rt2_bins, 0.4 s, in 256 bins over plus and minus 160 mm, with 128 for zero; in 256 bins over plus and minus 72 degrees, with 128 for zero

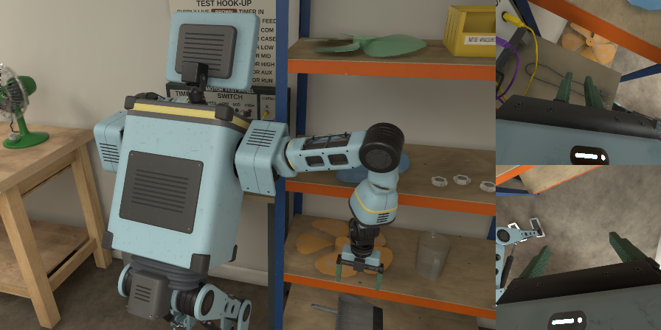R 103 -545 713, 0 -1 -100, 0 -100 1, 110. L 472 -51 948, 19 -63 -75, -95 -30 1, 24. Base. Camera -914 -599 1611, 83 35 -44, 37 -93 -3

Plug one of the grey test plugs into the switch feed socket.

0 128 128 128 128 128 128 0 103 128 116 128 128 76 200 128 128 128
